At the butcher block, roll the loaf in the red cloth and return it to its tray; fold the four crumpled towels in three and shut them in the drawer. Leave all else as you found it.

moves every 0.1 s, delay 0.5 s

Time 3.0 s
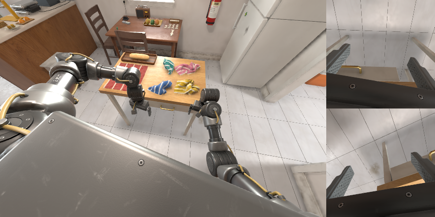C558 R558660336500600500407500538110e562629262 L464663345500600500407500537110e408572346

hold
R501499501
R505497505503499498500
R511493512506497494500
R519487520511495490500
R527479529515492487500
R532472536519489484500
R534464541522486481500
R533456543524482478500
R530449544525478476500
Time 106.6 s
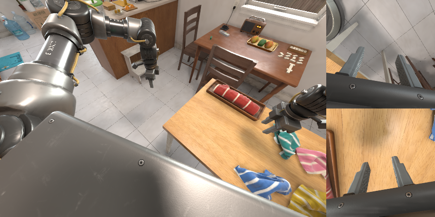C558 R621621299500600500463500407043e646525250 L484625378501600507513493599060e430535354

L501500500 B490499547
B492499537
L502500500 B494499529
R502500499 B496499519
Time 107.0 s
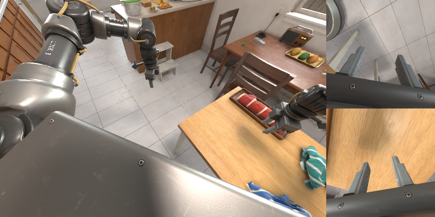C558 R621621299500600500463500407043e645525253 L484625378501600507513493599060e427535352

L502499500500501501500 B498500509
L502500500 B494500502
R501501499 B483500500
R500500498 B467500500
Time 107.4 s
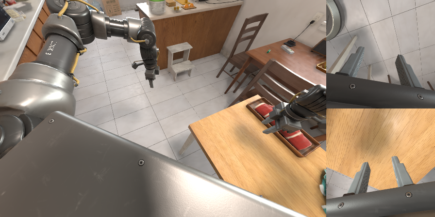C558 R621621299500600500463500407043e646525250 L484625378501600507513493599060e430535354

B454500499
B444500498
B440500498
B440500499
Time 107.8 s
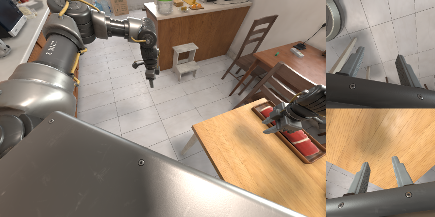C558 R621621299500600500463500407042e646525249 L485625378501600507514493599060e431535354

B447500499
B457500500
B471500500
B487500500
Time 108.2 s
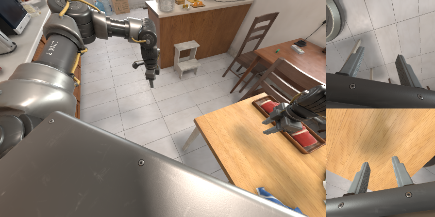C558 R621622298500600500463499407042e646525248 L484625377500600506514494599060e430535353

B496500495
B497500487
B493500475
L502498498 B490500463
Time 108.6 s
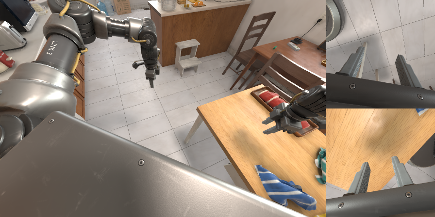C557 R621621299500600500463500407042e646526250 L485625378501600507514493599060e431535355

R500498494 B487500451
B484501441
R502500498 B482501433
L501501501 B480501427
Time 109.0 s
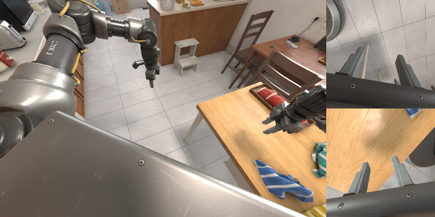C558 R621621298500600500463500407043e646525249 L485625378501600507514493599060e431535353

B479501423
B478502419
R499499498 L500499498 B478502416
B478502417
